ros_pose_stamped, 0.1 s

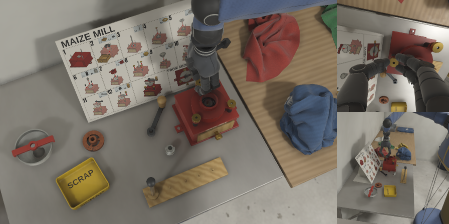R 695 -288 142, 0 1 -100, -100 1 0, 13, tips 0 -19 176, 15 16 177, -15 17 177. Base. Camera 249 66 1213, 35 -19 -92, -50 -86 -1
pose: {position: {x: 0.6948, y: -0.2881, z: 0.1417}, orientation: {x: -0.704, y: 0.710, z: 0.005, w: 0.004}}
gripper: {position: 0.0131}
thumb: {thumb_x: 0.0000, thumb_y: -0.0190, thumb_z: 0.1761}
index: {index_x: 0.0152, index_y: 0.0158, index_z: 0.1771}
middle: {middle_x: -0.0152, middle_y: 0.0174, middle_z: 0.1775}
base: {forward: 0.0000, left: 0.0000, turn_left: 0.000}

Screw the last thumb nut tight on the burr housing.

pose: {position: {x: 0.6946, y: -0.2874, z: 0.1422}, orientation: {x: -0.530, y: 0.848, z: 0.004, w: 0.001}}
gripper: {position: 0.0000}
thumb: {thumb_x: 0.0000, thumb_y: -0.0068, thumb_z: 0.1709}
index: {index_x: 0.0152, index_y: 0.0080, index_z: 0.1743}
middle: {middle_x: -0.0152, middle_y: 0.0081, middle_z: 0.1740}
